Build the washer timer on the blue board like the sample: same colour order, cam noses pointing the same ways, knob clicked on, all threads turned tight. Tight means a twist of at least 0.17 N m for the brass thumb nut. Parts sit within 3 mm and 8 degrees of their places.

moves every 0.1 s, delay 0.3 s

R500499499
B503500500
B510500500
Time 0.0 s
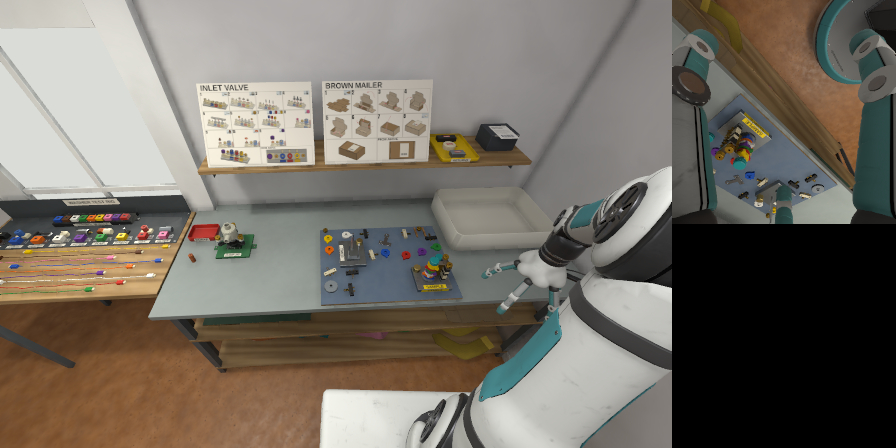C545 R622663346500600500400500502158t500410647i585472647m553573647r447573647l415472647e566542283

B520499500
B530499500
R500501503 B538498500
B544498501
B547498501
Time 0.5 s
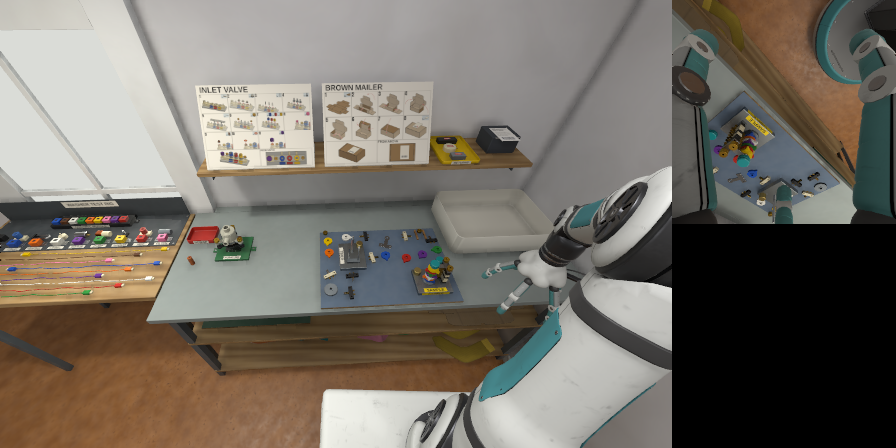C545 R622663346500600500400500502158t500410647i585472647m553573647r447573647l415472647e566542285

B548499500
B547499500
B544498500
B539498501
B532499501
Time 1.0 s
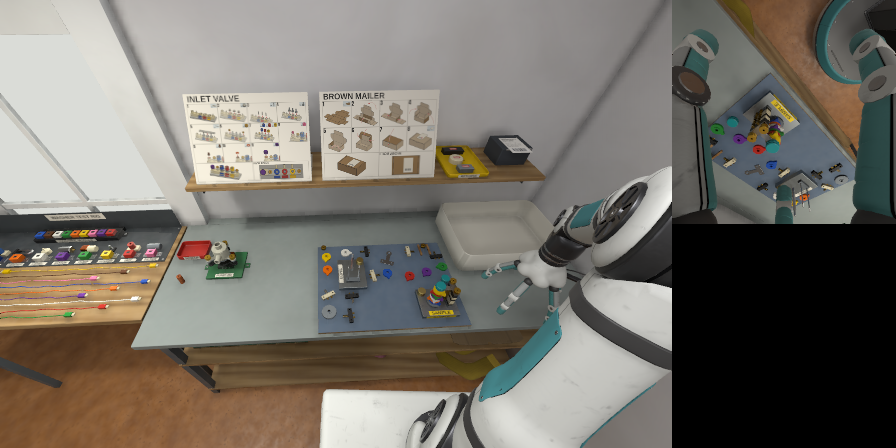C545 R622663346500600500400500502158t500410647i585472647m553573647r447573647l415472647e566542281

B523499500
B512500500
hold
hold
hold
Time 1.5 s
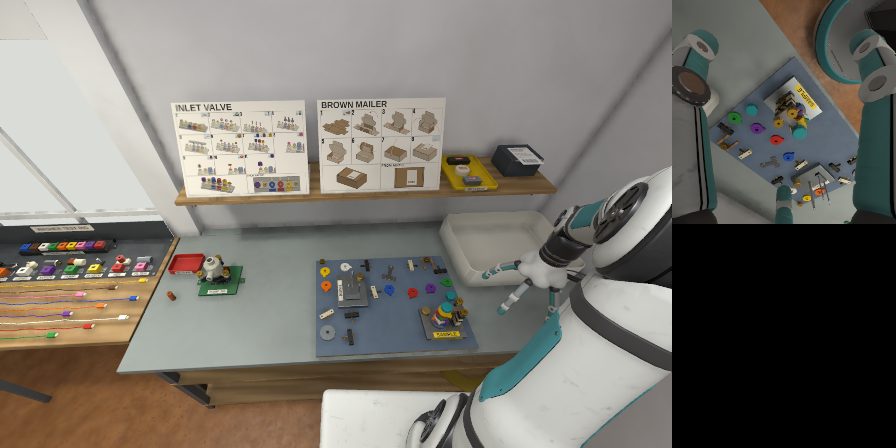C545 R622663345500600500400500502158t500410647i585472647m553573647r447573647l415472647e566542281

hold
hold
hold
hold
hold
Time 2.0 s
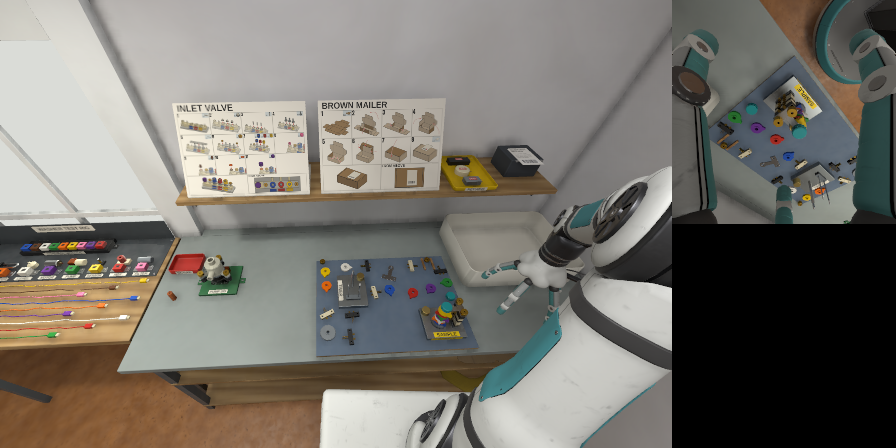C545 R622663346500600500400500502158t500410647i585472647m553573647r447573647l415472647e566542283

hold
R500503499e500504500
R500510499e500511500
R500518499e500518500
R500523499e501522501
R499526499e502523502
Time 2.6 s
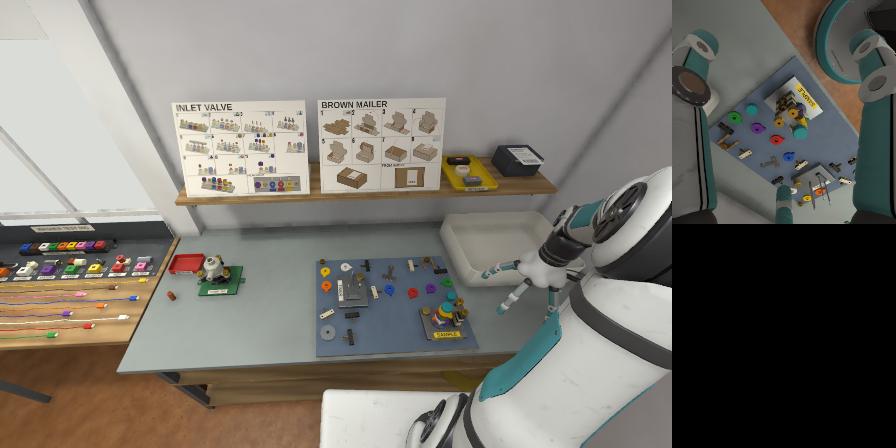C545 R622663346500600500400500502158t500410647i585472647m553573647r447573647l415472647e566542283

R499524499e501522502
R500520499e500521500
R500519499e500521500
R500519499e500521500
R500520499e500521500
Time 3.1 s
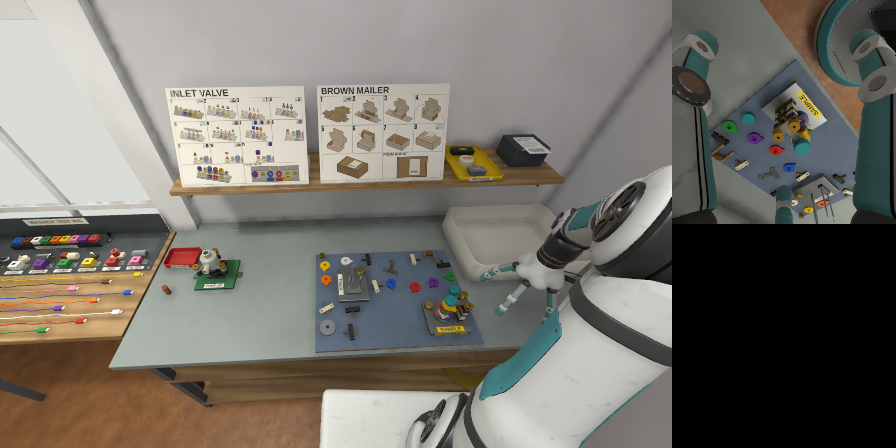C545 R622665346500600500400500502158t500410647i585472647m553573647r447573647l415472647e567542284

R500518499e499520499
R499513499e497519497
R499506499
hold
hold
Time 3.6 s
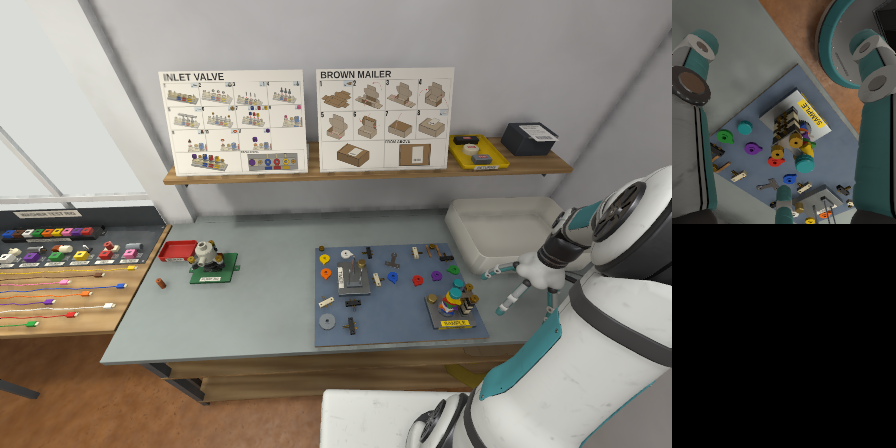C545 R622664346500600500400500502158t500410647i585472647m553573647r447573647l415472647e567541284

R500500499
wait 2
Ri504499498l496499498
Ri512496494l488496494
Ri513496493l487496493
Ri517494490l483494490
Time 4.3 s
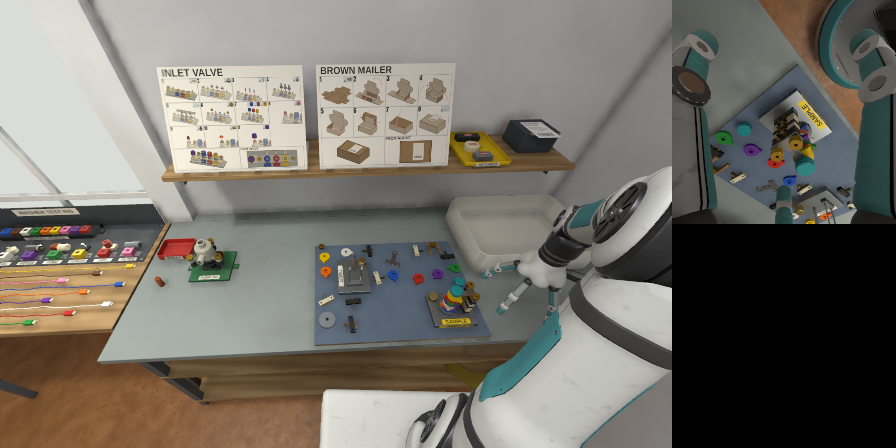C545 R622663346500600500400500502158t500410647i586472647m553573647r447573647l414472647e566542283

Ri513496491l487496491
Ri512496491l488496491
Ri509497492l491497492
hold
R499500499t500501500m499499500r501499500
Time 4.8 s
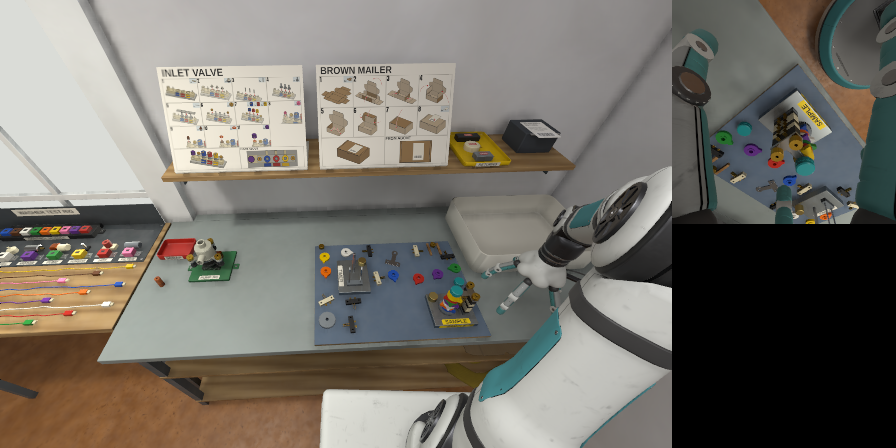C545 R622663346500600500400500502158t500410647i605466636m553573647r447573647l395466636e566542283

R489500499500499500500t500505500m497496500r503496500
R476500500500498500500t500508500m495494500r505494500
R464499501500497500500t500510500m494492500r506492500
R458499501500496500500t500510500m494492500r506492500
R455500500500495500500t500508500m494491500r506491500
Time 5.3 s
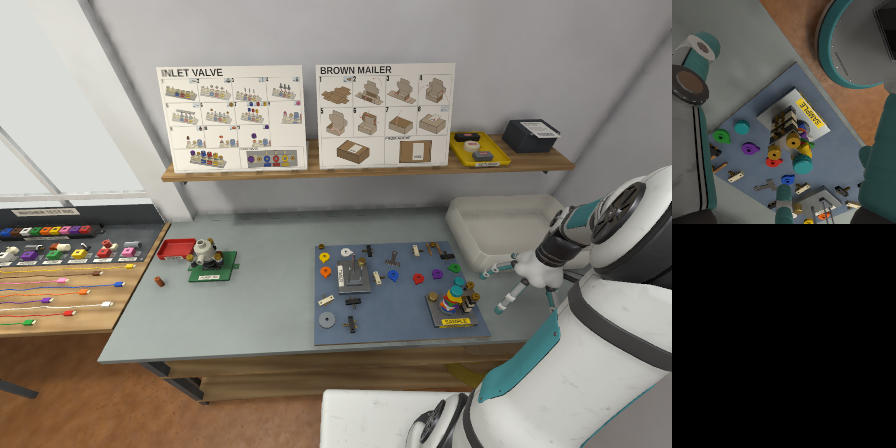C545 R618664346500600500400500501157t500413647i613463629m551570647r449570647l387463629e565542283

R454501500500494500500t500506500m494491500r506491500
R454501501500494501500t500505500m494491500r506491500
R455501501500494501500t500506500m494491500r506491500
R456502500500494501500t500507500m494491500r506491500
R456503501501493501500t500508500m493491500r507491500
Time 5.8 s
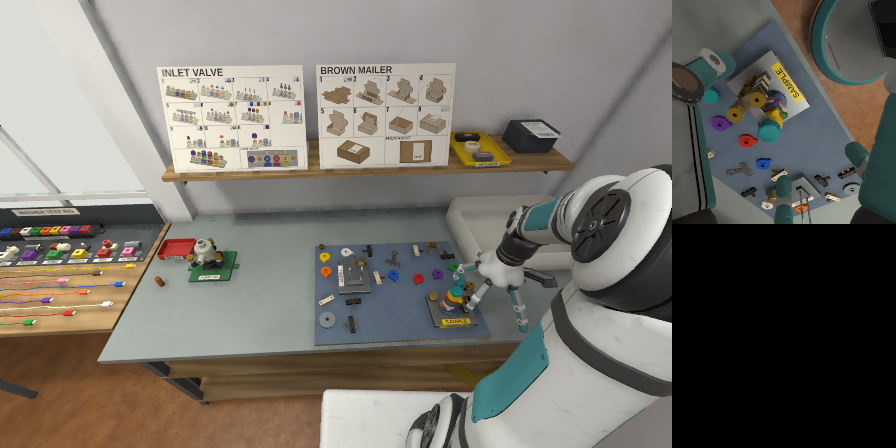C545 R596664347501600500400501492126t500427647i613463629m541557647r459557647l387463629e556539278

R456503501501493501500t500508500m493491500r507491500
R455503500500493501500t500508500m493491500r507491500
R455504501500492501500t500508500m493491500r507491500
R456504501500492501500t500508500m493490496r507490496
R457505501500492501500t500509500m497495499r503495499
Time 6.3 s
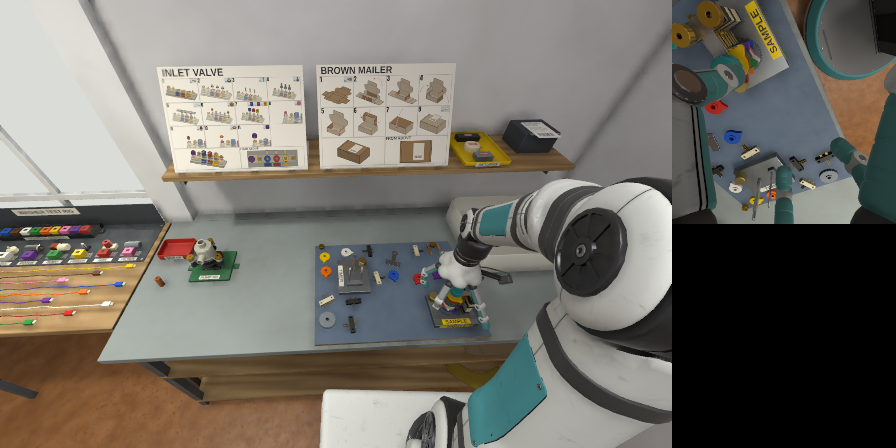C545 R571665347500600500402500480097t500438647i613463629m532544647r468544647l387463629e549537273

R457506501500492501500t500510500m497496497r503496497
R457507501500493501500t500510498m498497497r502497497
R457508501500493501500t500508497
R457509501500492501500t500505497m499499498r501499498
R457510501500492501500t500504496
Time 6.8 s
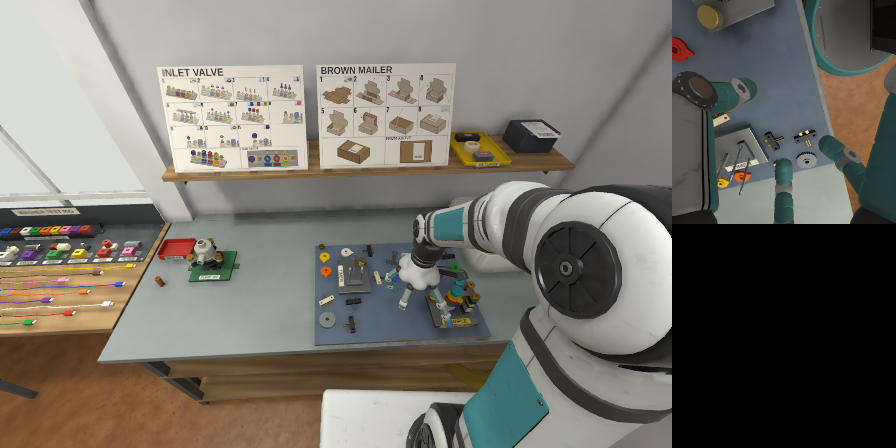C545 R547668348500600500406500466072t500452647i613463629m525534644r475534644l387463629e545537273

R458511501501492501500t500505499i499501501m498497499r502497499l501501501
R458513501501493501500t500501499i500500501m500500499r500500499l500500501
R459515500500493501500t500500499
R460517501500493501500m501502500r499502500
R461520501500493501500t500500499
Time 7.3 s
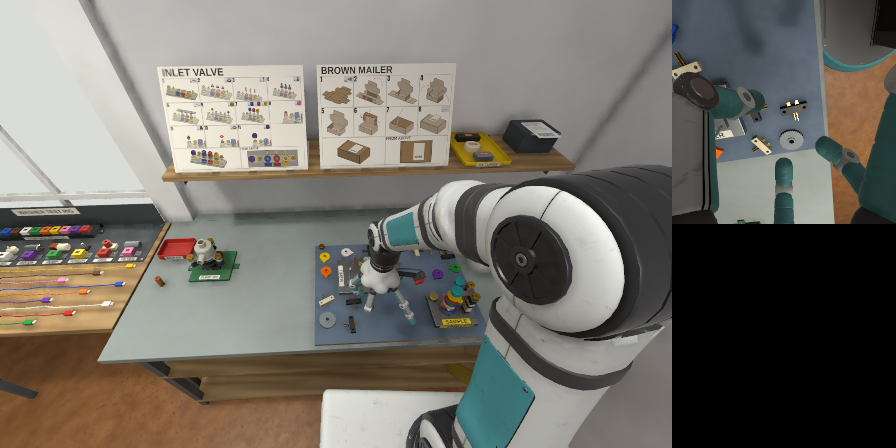C545 R524674349500600500412500452060t500461643i612464629m522531641r478531641l388464629e540538279

R463523501500494501500
R466527500500494501500
R470530500501494501500
R476535500501495500500
R482537500500496500500
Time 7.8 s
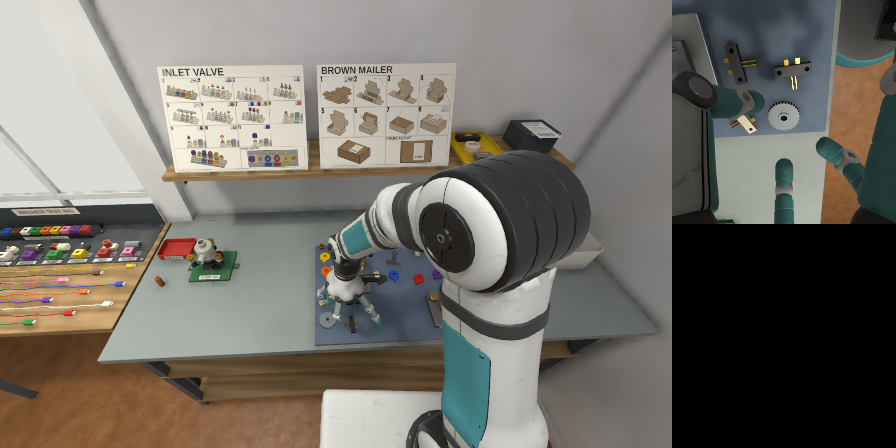C545 R500687350500600500419500441063t500461641i613463629m523532641r477532641l387463629e528545293

R489533499500497501500
R495525499500498501500
R499513499
hold
R501499499
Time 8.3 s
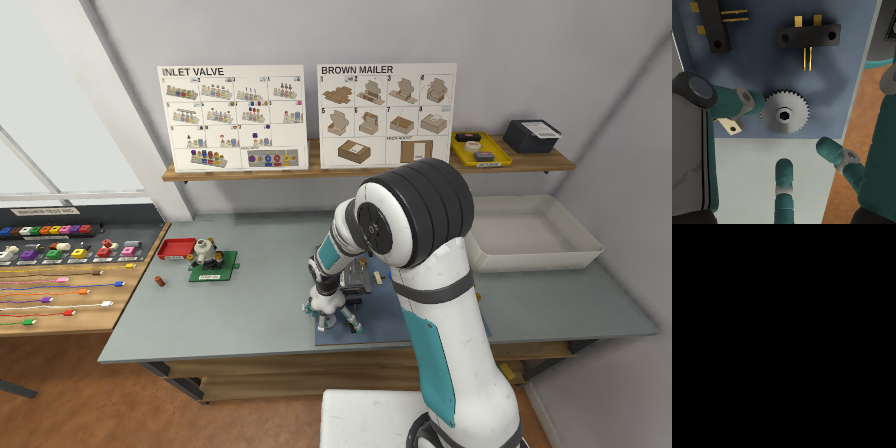C545 R491704350501600500424500436063t500461641i613463629m523532641r477532641l387463629e519553304

hold
hold
hold
R502498499
hold
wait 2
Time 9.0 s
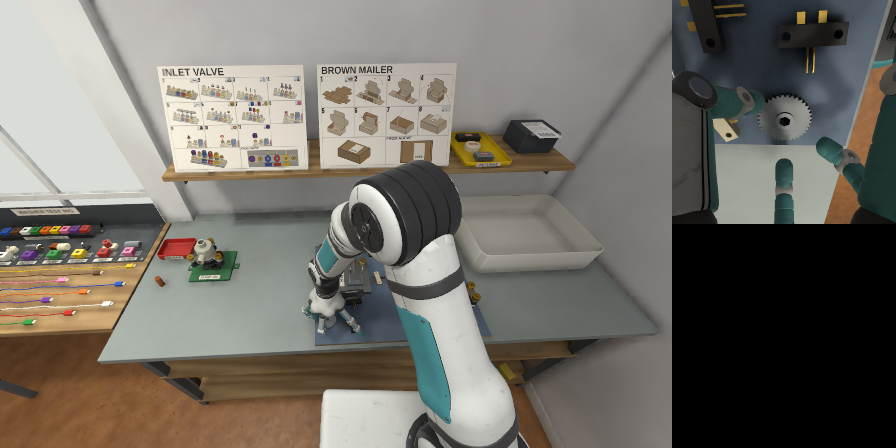C545 R491706350500600500424500435063t500461641i613463629m523532641r477532641l387463629e517555306

R500507498
R500515498501501501500
R500517499
R501513499
R501507499
hold
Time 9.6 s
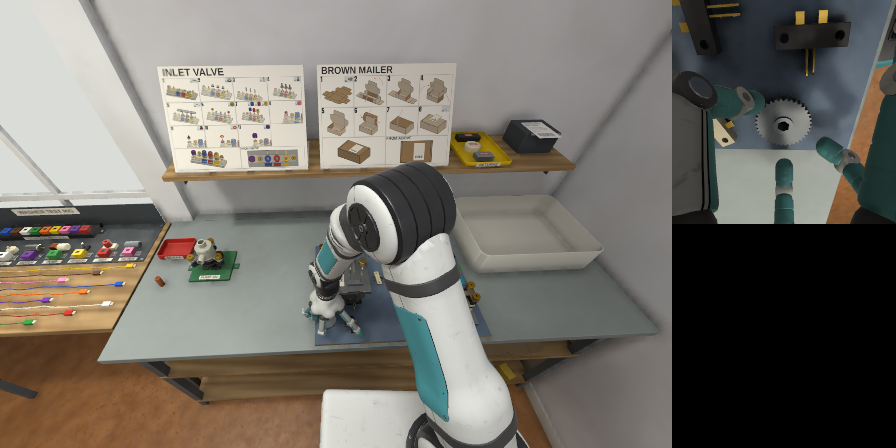C545 R491709350500600500423500436063t500461641i613463629m523532641r477532641l387463629e516557308

hold
R501500499t500504496m498497496r502497496
R501499499t500505494m497496494r503496494
R501500499t500505494m497496494r503496494
R501501499m497496495r503496495
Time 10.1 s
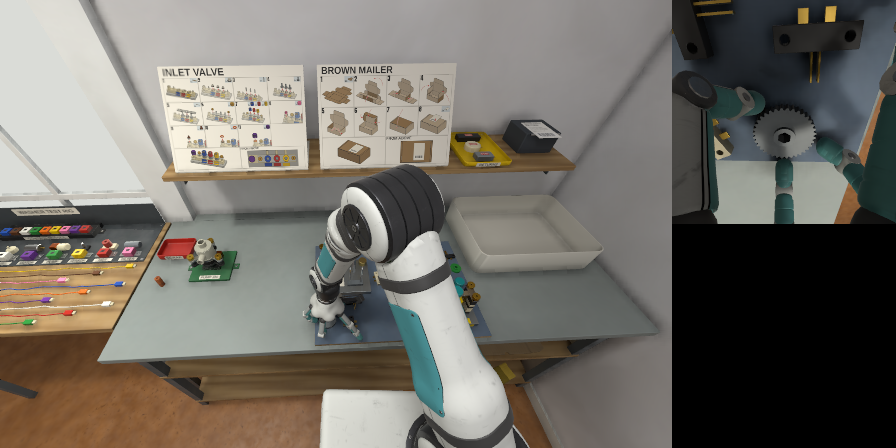C545 R491713350500600500423500436061t500462640i613463629m522532640r477531640l387463629e514559310

R501502499t500501498m497496497r503496497
R501502499t500501499
Rt500502498m501500500r499500500
R501501499t500501502m500499500r500499500
Rt500502502i496501504m498498499r502498499l504501504
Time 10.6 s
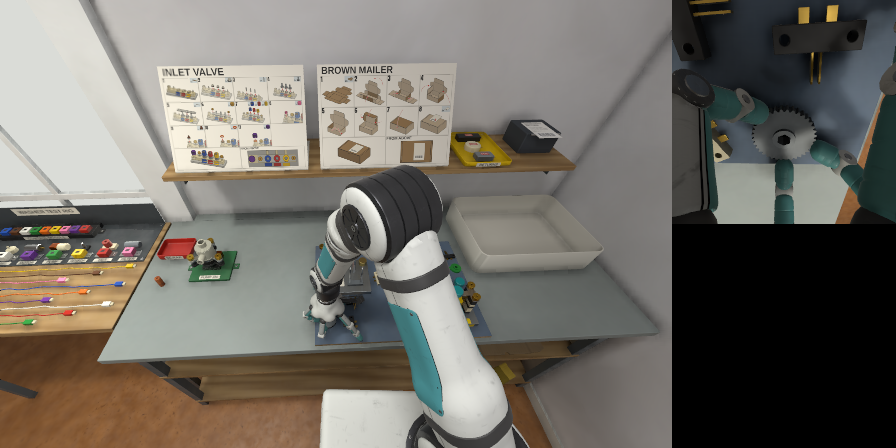C545 R491714350499600500423500436049t500466634i613463629m519526633r481526633l387463629e514560311

R501500499i494502505l506502505
R501495498i494502505l506502505
R502489498i496502504l504502504
R502482499500501500500t500505496i494502504m497496498r503496498l506502504
R501474500500503500500i494502504m497496498r503496498l506502504
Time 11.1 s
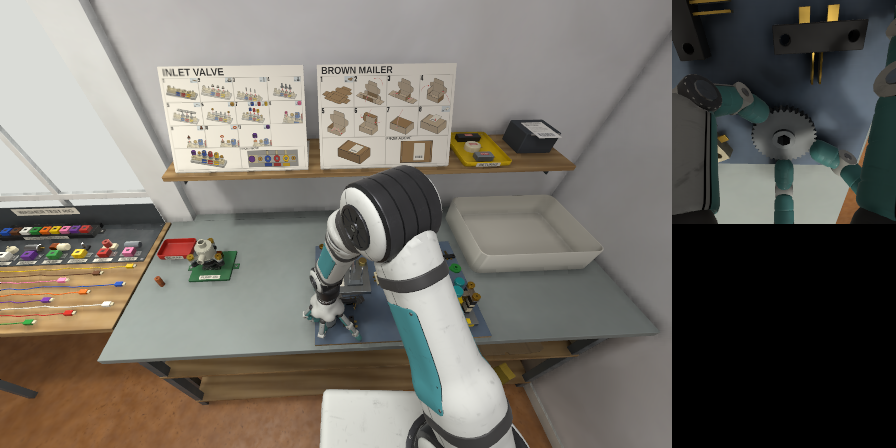C545 R491714350499600500423500436048t500467636i608465633m518526633r482526633l392465633e514560311

R502463502500508500500t500505495i495502504m497495497r503495497l505502504
R504453505500514500500t500506496i493502504l507502504
R507450511500518500500i493502504r504495497l507502504
R510453517500520500500
R514460526499522500500i494502503l506502503
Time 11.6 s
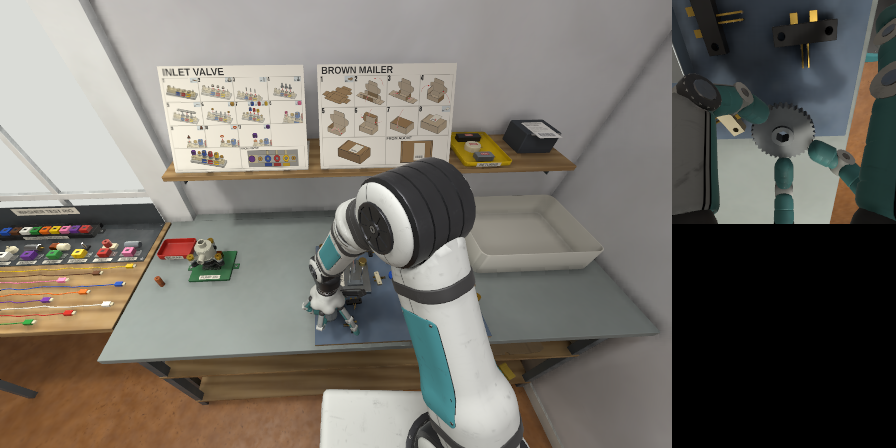C545 R492700350499600501418500443047t500467635i601467639m517525633r482524633l399467639e519553304

R518468533499523500500
R521479539500523500500i495502503l505502503
R523488542500523499500
R524495544500523499500
R525499544500521500500
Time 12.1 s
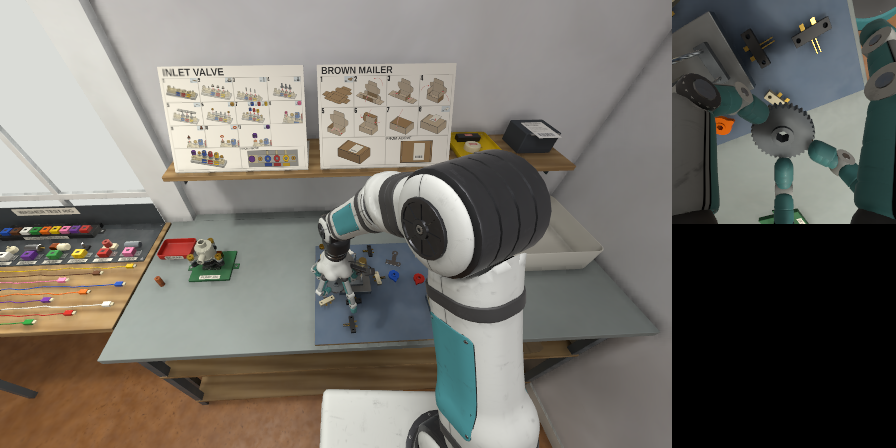C545 R498679364499600500402499479047t500467635i592470644m518525633r482524633l408470644e528546296

R524502542500518500500
R522504539501516500500
R517507529501511500500
R511509518501506500500
R505506508
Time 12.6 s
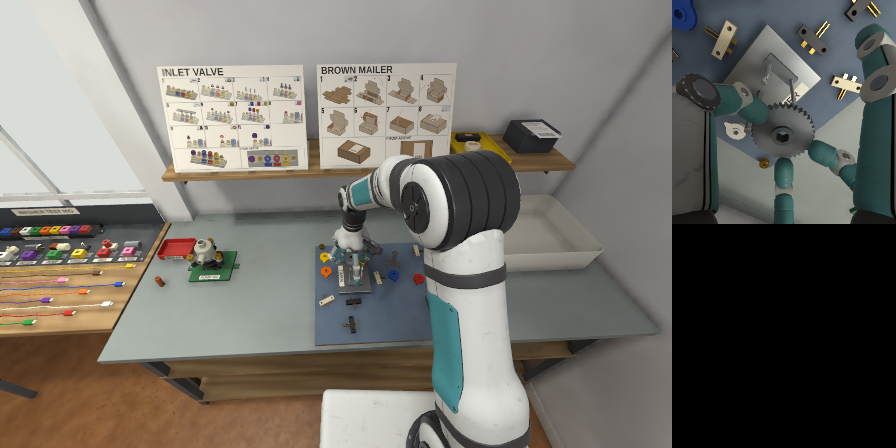C545 R511678387500600499402500518047t500467635i589471645m518525633r482524633l411471645e531552308

hold
hold
hold
R499500499501500497500
R498502499501500495500
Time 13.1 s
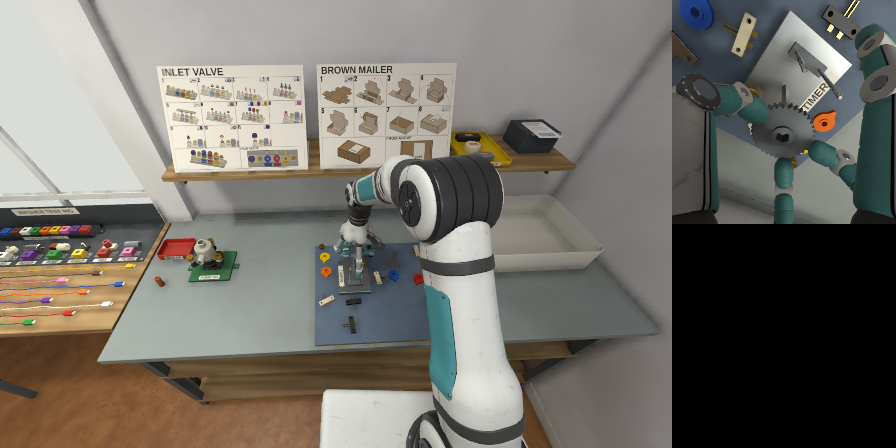C545 R514681395500600500404500526047t500467635i589471645m518525633r482524633l411471645e532557315

R498504498
R500506498500500499500
hold
R501501499
Rt500506498m497494497
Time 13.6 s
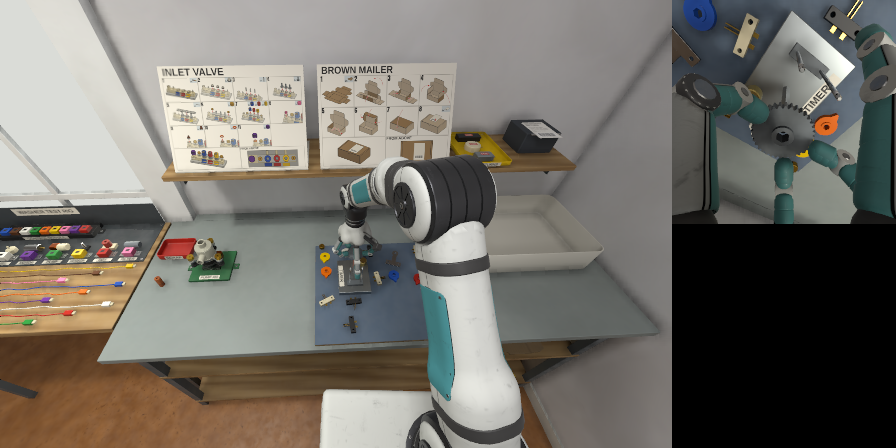C545 R514683394505600501404504526047t500467635i589471645m518525633r482524633l411471645e531558315

hold
R501501499
R501509499
R501518499
R501525499
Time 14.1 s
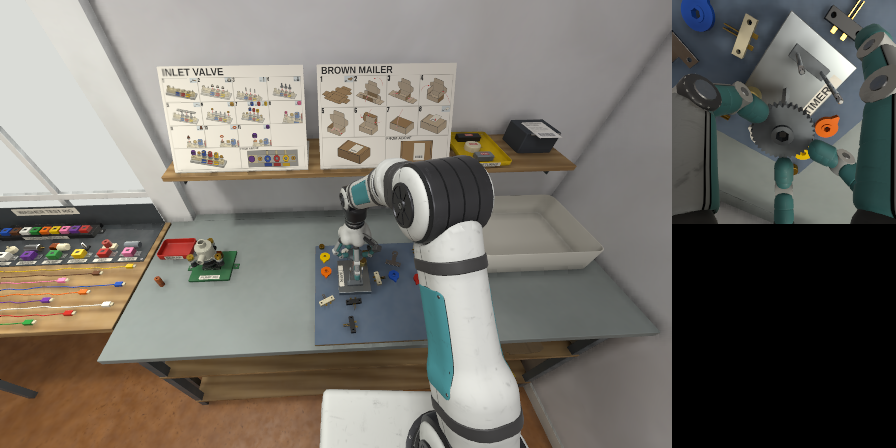C545 R513683394505600501404504526046t500466636i589471645m518524632r482524633l411471645e530558316

R502529498
R502530498
R502529498
R502525498
R502519498
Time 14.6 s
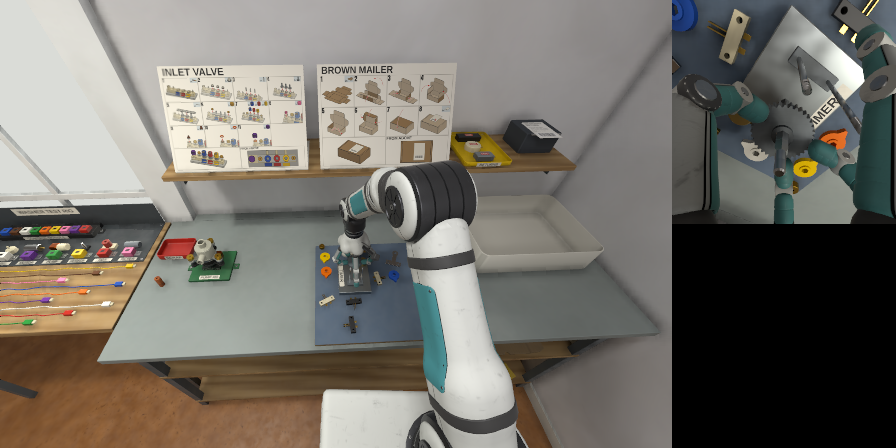C545 R513697395505600501404504526046t500466636i589471645m518524633r482524633l411471645e529565322

R502510498
hold
hold
hold
Rt500503498m498497498r502497498
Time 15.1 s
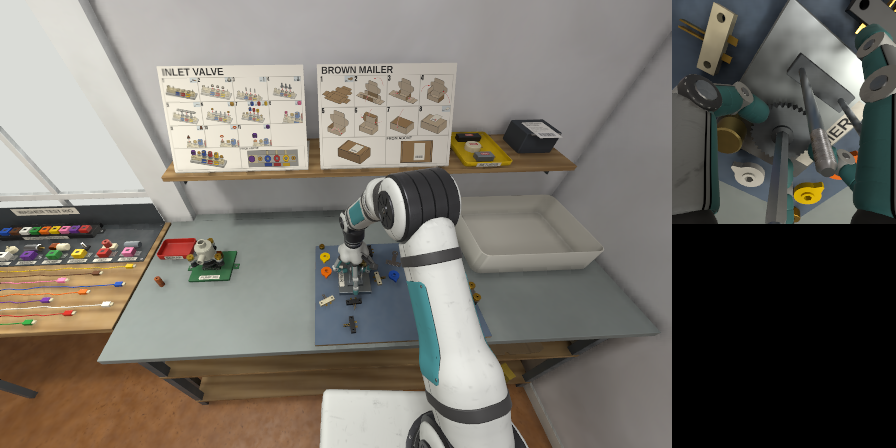C545 R513706394505600501404504526046t500467636i589471645m518524633r482524633l411471645e528569325

R502498499t500499500m500499500r500499500
R502497499t500499501m501500500r500501500
R502495499m501501500r499501500
R501485499t500498502
R501472499t500498502m501502500r499501500
R501457499t500496504i511496493m504505506r496505506l489496493
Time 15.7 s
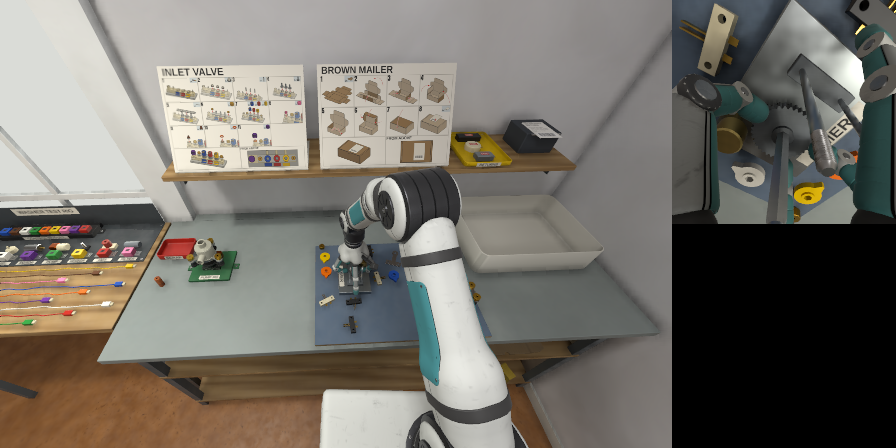C545 R514705394505600501404504526048t500466636i589471645m518525633r482525633l411471645e528569325

R503447499500499500500t500498502i516495490r497505506l484495490
R516449499499496500500i516495490l484495490
R531458498499493501500i511496492l489496492
R546474498499490501500i509497493l491497493
R554489498499488501500i507498494l493498494
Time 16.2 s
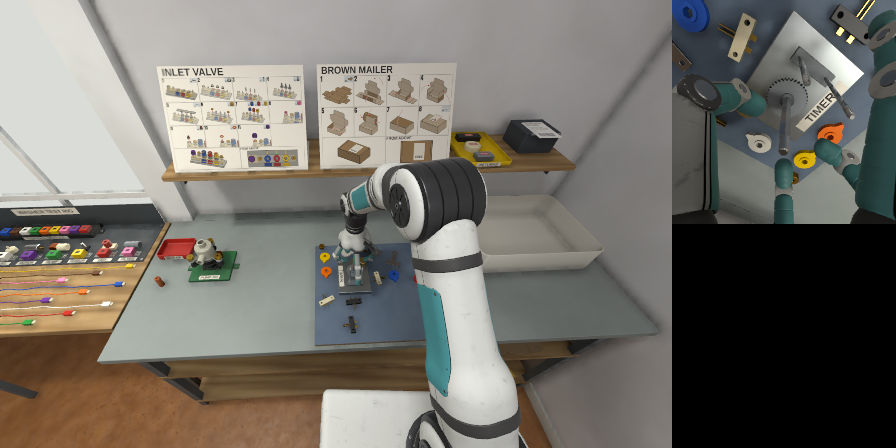C545 R516683395505600501403504524059t500463640i603467637m522530638r478530639l397467637e532558316

R555506498499487501500i505498496
R552518498500486501500l498499498
R541534497500486501500
R530545497500486501500
R519550498500488501500
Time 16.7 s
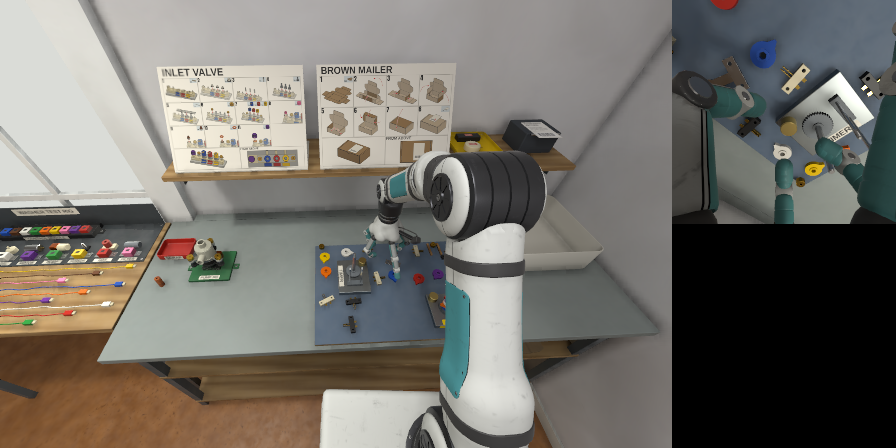C545 R542680394502600500400502501059t500463639i613463629m522530639r478531639l388464630e543555313

R511549499500490500500
R505539499500493500500
R502526499500496500500
R501512499501498500500
hold
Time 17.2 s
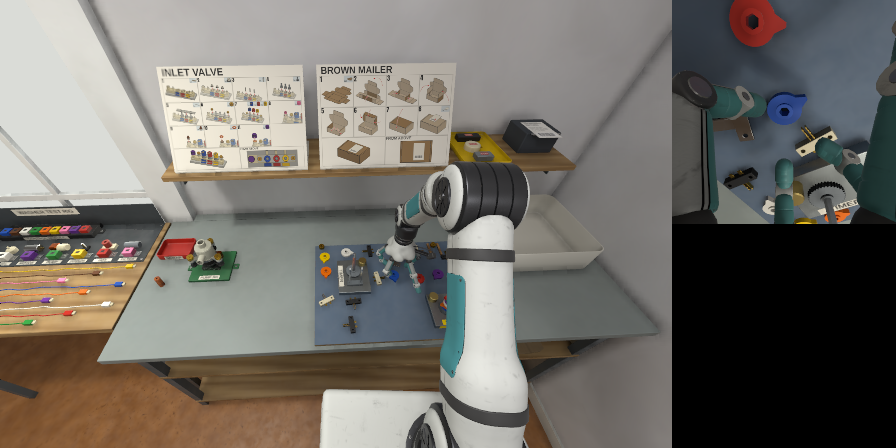C545 R552704393500600499402500482059t500463639i613463629m522530639r478531639l388463629e548564323

R500499499
R500499499
hold
hold
R499506499t500503495m497497496r502497496
R498514499t500505496m499499500r501499500
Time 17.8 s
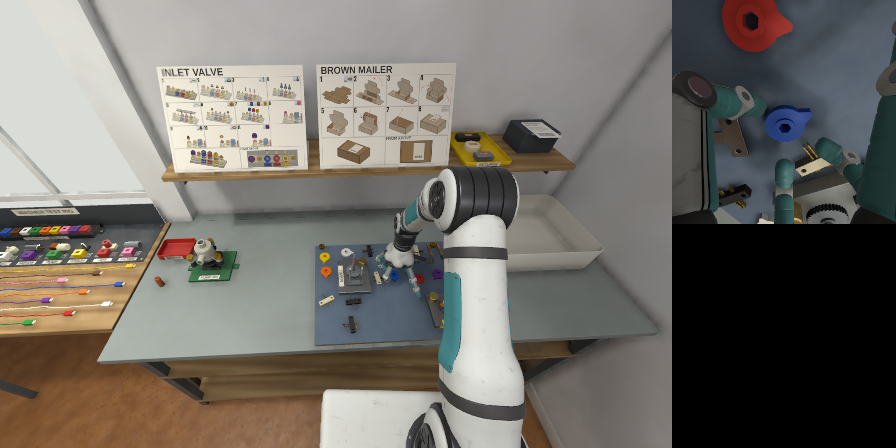C545 R552709393500600500402500479059t500463639i613463629m522530639r478531639l388463629e548568327

R499516500t500504498i498501501m498497499r502497499l502501502
R500512500t500501499i500501500m499498497r501498497l499500500
R501506499t500501499i500500499m500500499r500500499
Rt500501500i499500501m498498499r501498499l502500501
Rt500504499i496501504m497496498r503496498l505501504
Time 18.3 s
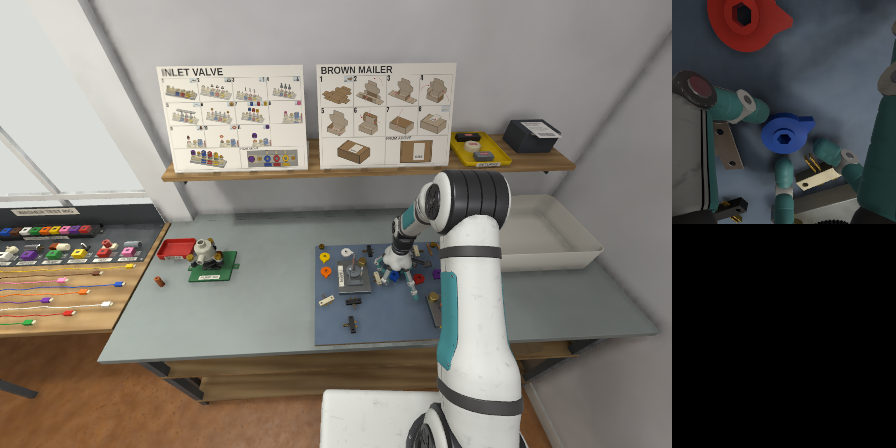C545 R551714394500600500402500479053t500467636i611464630m521528637r480529637l388464630e548571329

Ri494502505m496495498r503495498l507502506
Rt500504498i494502505m497496497l506502505
R500502497t500503497i494502505m497496496r503495496l506502505
Rt500504496i494502505l507502505
R500503497t500503497l507502505
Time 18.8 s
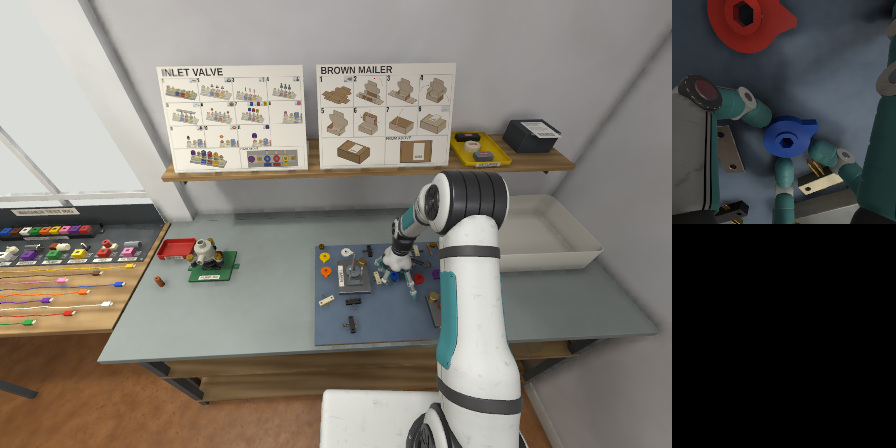C545 R551715394500600501402501479042t500471634i607465634m517523633r483524634l393465634e548572330

R500504497t500504499m498497500r502497500
Rt500502500i494502505m498498500r501499500l506502505
hold
Rt500501500i496502503l505502504
R501503497i498501502l504501503
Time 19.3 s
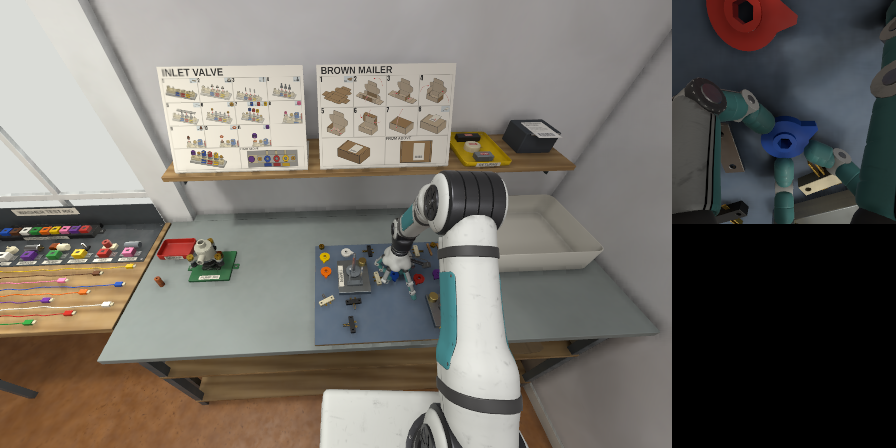C545 R551715394501600501402501479035t500474631i606465635m515521631r485520631l393465634e548572330

R501498497m499498500l503500502
R501492497
R501482497499503501500t500502500r501498500
R501471498500506501500t500503499m499498499
R498460499500512501500i499500501l500500499
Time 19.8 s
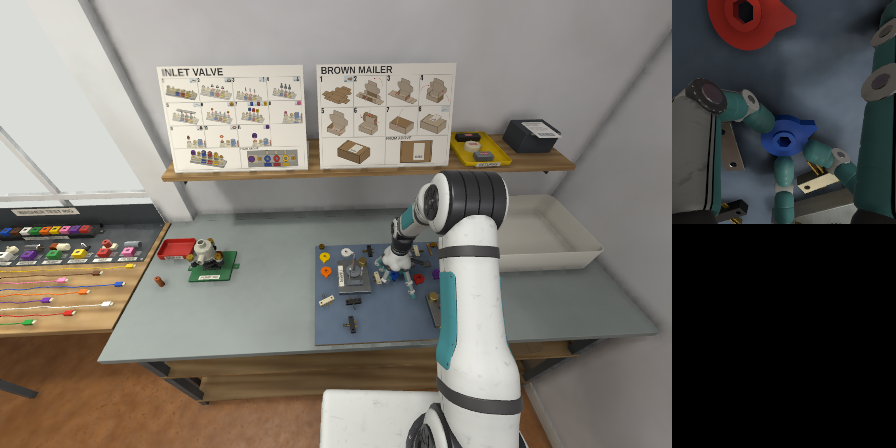C545 R551714394501600500402501479034t500474631i604466637m514520631r485520631l395467637e548572330

R495452499500520500500t500504499i498501501m498497499r502497499l501500500
R490450500500525500500t500504498i498501502
R485452500500528500500i498501501l499500499
R476459500499530500500t500505498i496501503m498496498r503496498
R467467500499531500500
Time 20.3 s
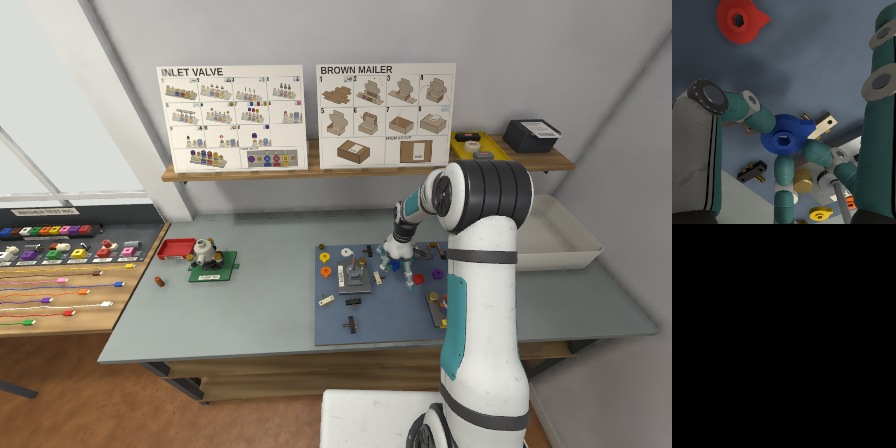C545 R549695393500600501400500502034t500475632i601467639m514520632r485520632l402468641e547562322

R459479501500530500500i496501502
R455490501500529501500t500505497i501500499
R453499500500526501500
R455504500500523500500i498501501
R466507500500516500500
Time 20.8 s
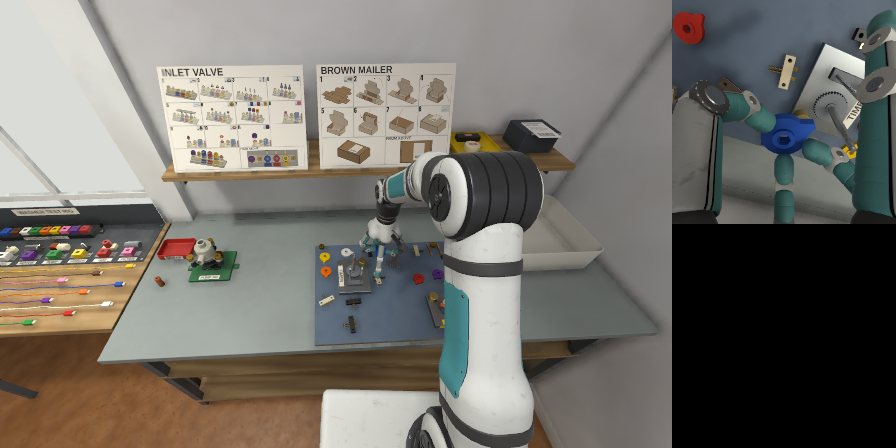C545 R532678394501600500416500554033t500475633i596469642m514520632r486520632l405469643e541554313

R479509500500510501500
R491506500i497501502
hold
hold
hold
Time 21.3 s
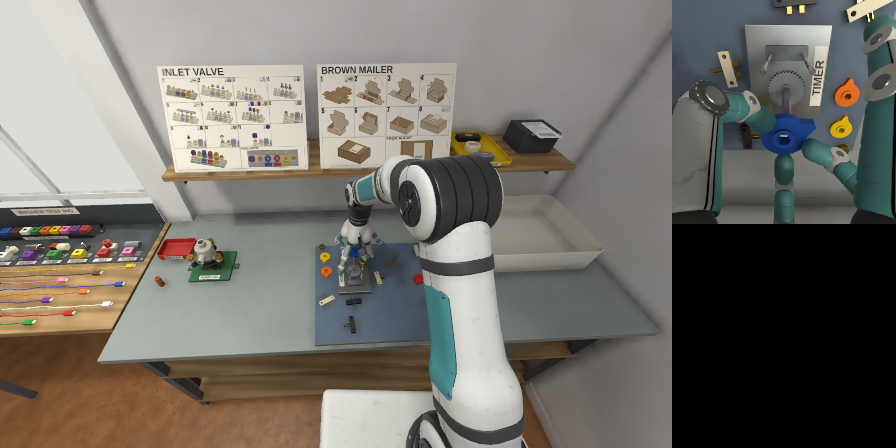C545 R514681395500600500437500578033t500475633i594469643m514520632r486520633l405469643e532557315

R501499498501497500500
R501499498501494500500
R501500498501494500500
R501501499501496500500
R501504499
R501506499500499500500
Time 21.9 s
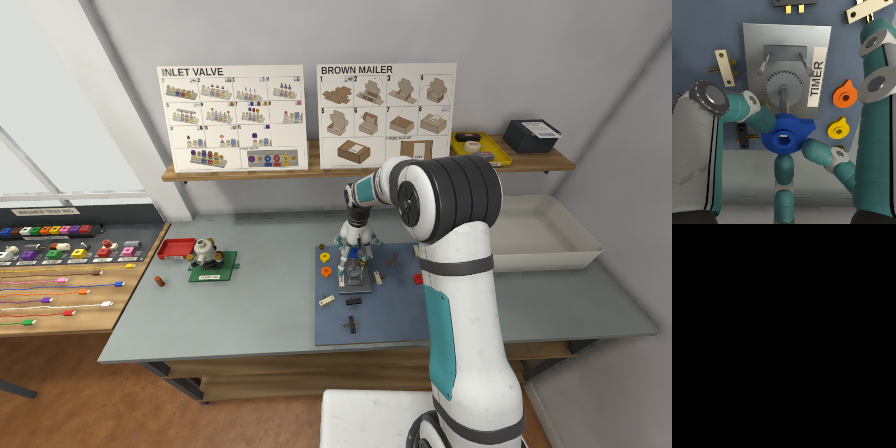C545 R514682394500600501434500575033t500475633i593470644m514520632r486520633l405469643e532557315

hold
hold
hold
R501509498
R501519499
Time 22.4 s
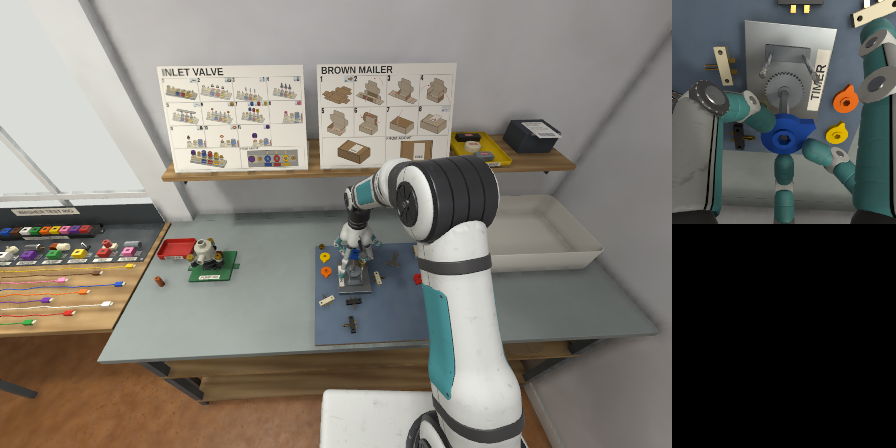C545 R514684394500600501431499572033t500475633i593470644m514520632r486520633l405469643e532558315

R501526499
R501528499
R501528499
R501527499
R501523499
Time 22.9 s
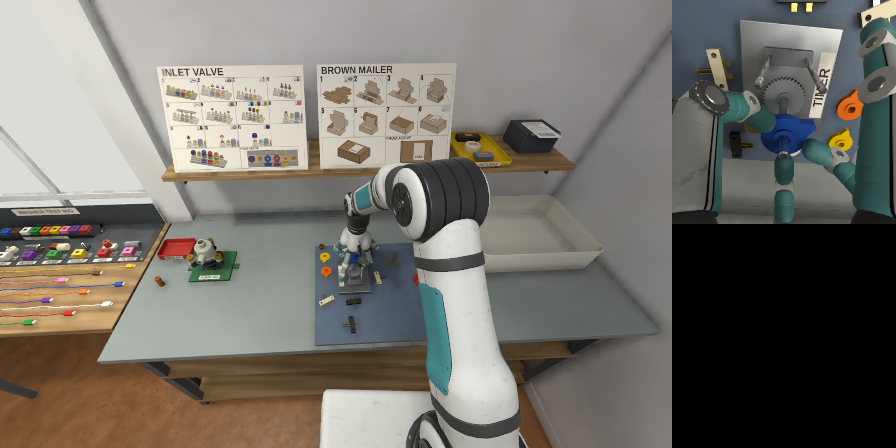C545 R514691394500600501431499572033t500475633i593470644m514520632r486520633l405469643e531561319

R501518498
R501510498
hold
hold
hold
